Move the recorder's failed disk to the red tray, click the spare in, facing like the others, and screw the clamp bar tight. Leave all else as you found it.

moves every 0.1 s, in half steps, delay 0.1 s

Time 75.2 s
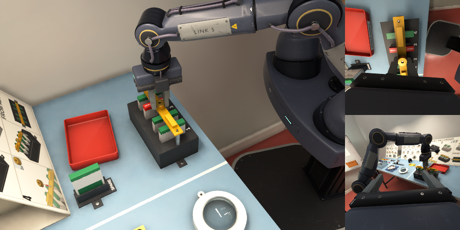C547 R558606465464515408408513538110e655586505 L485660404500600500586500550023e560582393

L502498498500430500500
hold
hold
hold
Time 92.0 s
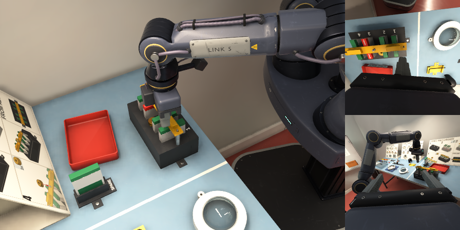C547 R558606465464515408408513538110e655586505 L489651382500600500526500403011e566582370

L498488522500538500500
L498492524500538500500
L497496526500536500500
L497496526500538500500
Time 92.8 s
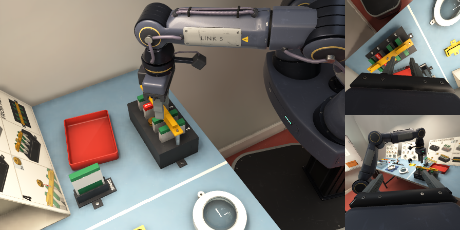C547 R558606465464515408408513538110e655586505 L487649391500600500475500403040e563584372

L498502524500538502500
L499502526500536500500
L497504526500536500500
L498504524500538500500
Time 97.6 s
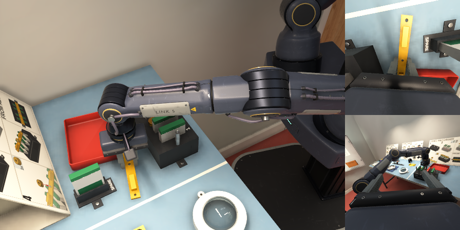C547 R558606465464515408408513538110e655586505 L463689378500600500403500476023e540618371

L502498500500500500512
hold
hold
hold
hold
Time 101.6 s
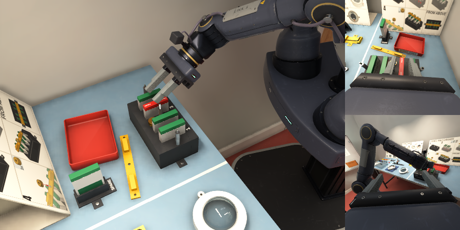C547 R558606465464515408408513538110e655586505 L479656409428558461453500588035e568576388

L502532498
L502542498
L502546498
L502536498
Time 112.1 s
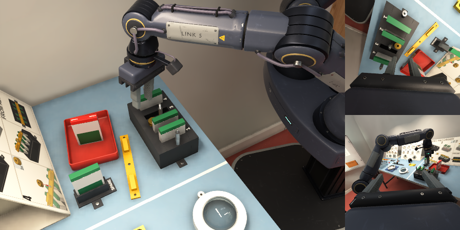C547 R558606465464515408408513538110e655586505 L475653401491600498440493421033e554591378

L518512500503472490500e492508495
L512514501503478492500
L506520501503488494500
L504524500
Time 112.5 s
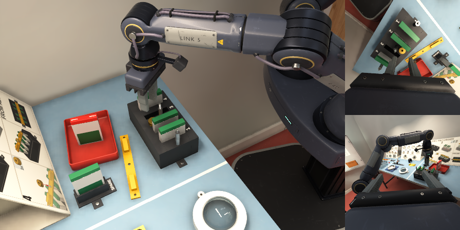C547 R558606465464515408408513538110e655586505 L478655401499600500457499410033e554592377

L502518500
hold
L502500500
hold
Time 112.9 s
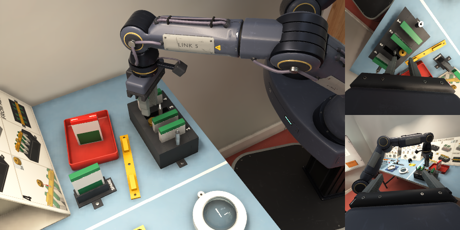C547 R558606465464515408408513538110e655586505 L479659401501600500459501409033e553593377

hold
hold
L502508500
L502520500
L502532500
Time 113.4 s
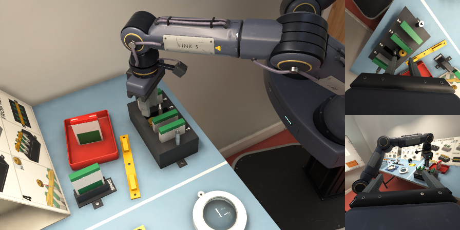C547 R558606465464515408408513538110e655586505 L479660401500600500459500409033e553593377

L502538500
L502540498
L502538498
L502530500
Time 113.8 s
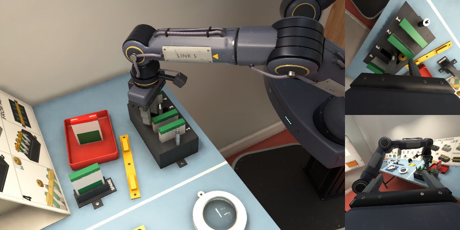C547 R558606465464515408408513538110e655586505 L479669401500600500459501409033e551595376

L502520500
L502510500
hold
L502500500
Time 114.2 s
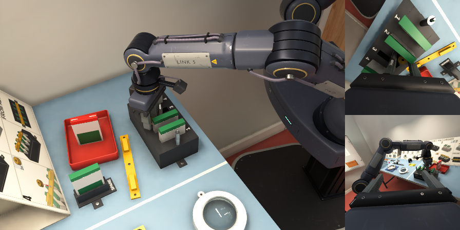C547 R558606465464515408408513538110e655586505 L479673401500600500459501409033e551596376

hold
hold
L502498500500500502467
hold
hold
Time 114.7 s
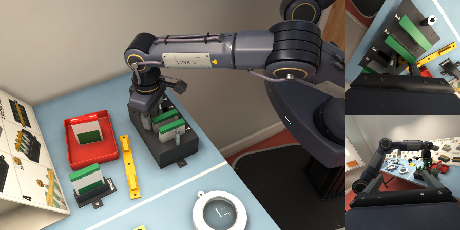C547 R558606465464515408408513538110e655586505 L479673401500600500459500409033e551596376

hold
hold
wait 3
L502476500
L502450500
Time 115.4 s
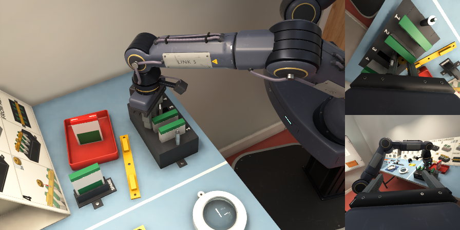C547 R558606465464515408408513538110e655586505 L479672401500600500459500409025e551595376

L504434500
L504428500
L502416498500498500500
L502402496
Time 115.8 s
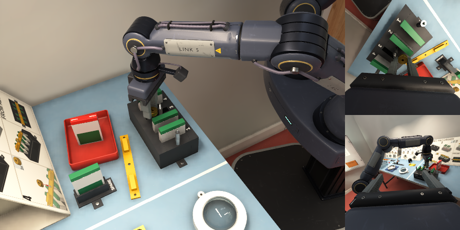C547 R558606465464515408408513538110e655586505 L479661401500600500459500409025e553593377

L505388492498496500500
L507388489
L510388475500496500500
L516406457500496500500
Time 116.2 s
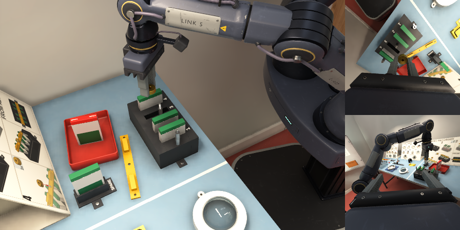C547 R558606465464515408408513538110e655586505 L479639400500600500461499408025e555589381

L523456430500496500500
L529514410500496500500
L532548403500496498500
L534558403500496500500e543486426
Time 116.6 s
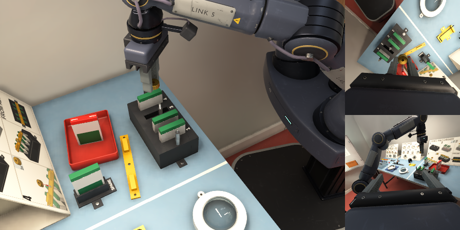C547 R558606465464515408408513538110e655586505 L483629387500600500463500407025e559586375

L531566411500496500500
L528574420500496500500
L522588442500496500500
L514600459500496500500
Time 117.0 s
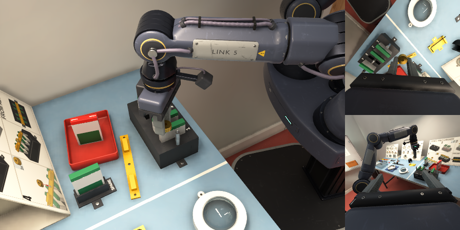C547 R558606465464515408408513538110e655586505 L489644368500600500466500406025e567584362

L508608475500496500500
L506610484500496500500
L505612492500496502500
L505610494
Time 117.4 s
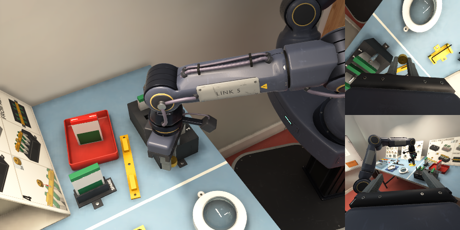C547 R558606465464515408408513538110e655586505 L491669361500600500469500405025e566589356

L504588498500498502500
L502568498500498500500
L502542500
L502524502
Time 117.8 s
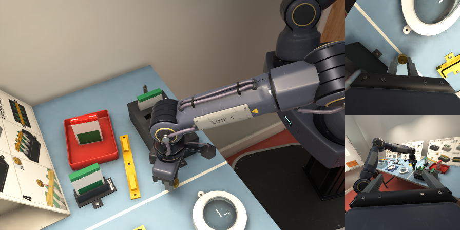C547 R558606465464515408408513538110e655586505 L492686360500600500471500404025e562593355

L502508502
hold
L502500500
hold
L502500500500500500511
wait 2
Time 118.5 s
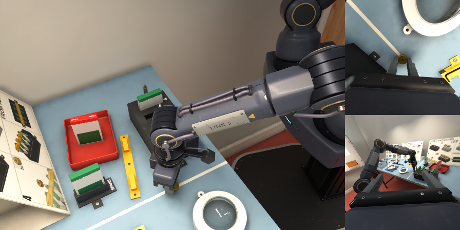C547 R558606465464515408408513538110e655586505 L492689361500600500471500404024e561595355

hold
L500494500
L500480500500502502500
L500464502498508504500
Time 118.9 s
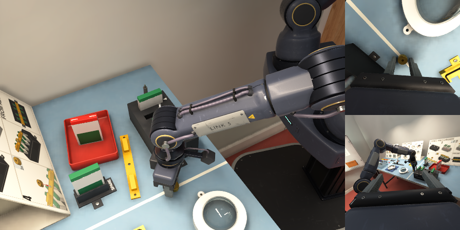C547 R558606465464515408408513538110e655586505 L492689360500600500471500404035e562594355

L494462501495518508500
L486468499493528509500
L480474496491534511500
L478478498491536513500
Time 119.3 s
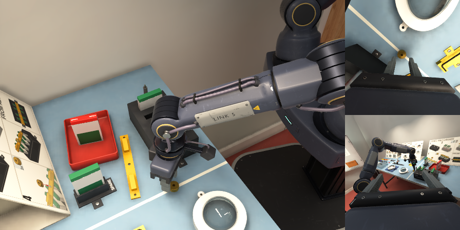C547 R558606465464515408408513538110e655586505 L490682360494600497457495410035e564591355

L478478500489536513500
L476478498489534511500
L474478497487534511500
L474480495487534511500e502500496
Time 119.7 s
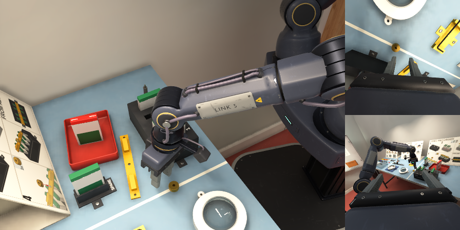C547 R558606465464515408408513538110e655586505 L485678360485599492438485423035e565590355

L474480497485536511500e502502496
L474482497485534511500
L474482499485534509500
L474480499483534508500
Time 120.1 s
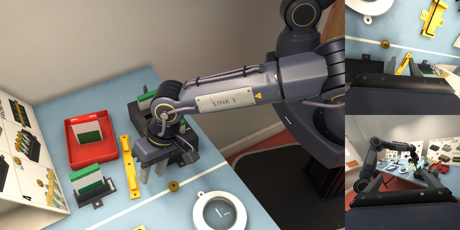C547 R558606465464515408408513538110e655586505 L479674359476596487423473443035e566590355

L474480497483532508500
L472480497481534508500
L472482497481532508500
L474482499479532508500
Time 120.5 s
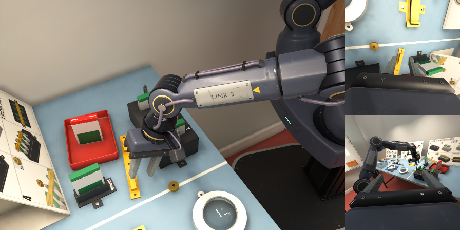C547 R558606465464515408408513538110e655586505 L473671358467593483413463467035e565590356

L474480497479532508500
L472480497477532506500
L472482497477532506500
L474482499477530506500
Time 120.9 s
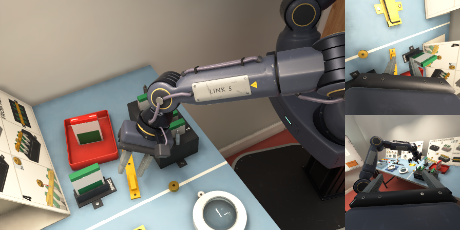C547 R558606465464515408408513538110e655586505 L466667358457587477411455498035e564590357

L474482497475530506500
L472480497476530504500
L472482497476528504500
L472482499473528505500
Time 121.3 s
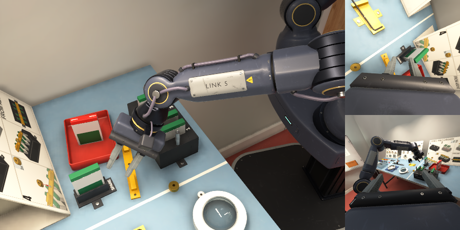C547 R558606465464515408408513538110e655586505 L461664357450582473414454522035e563590358

L474482499472528503500
L474480497474528503500
L472480497472526503500
L472482497472526503500
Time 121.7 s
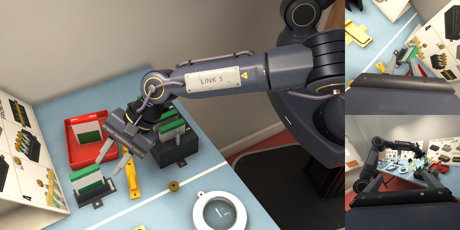C547 R558606465464515408408513538110e655586505 L454660357441574469424460551035e561591361

L472482499470526503500
L472484497470524503500
L474484499470524501500
L472484499470524501500
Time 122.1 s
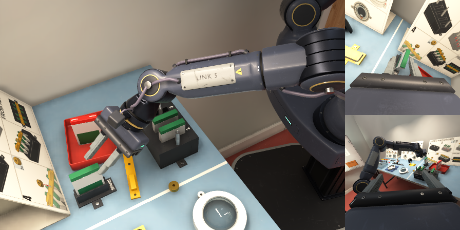C547 R558606465464515408408513538110e655586505 L449657356435567465434471569035e560592362

L472484497468522501500
L472490497468520501500
L476496500470518501500e485512507
L482502500476516502500e487512505
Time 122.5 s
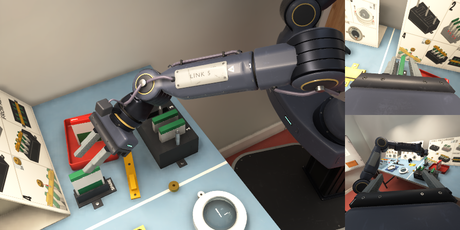C547 R558606465464515408408513538110e655586505 L442654356429559462446489584035e557593365

L492514497484510500500
L498520500
L502514500
L502506500
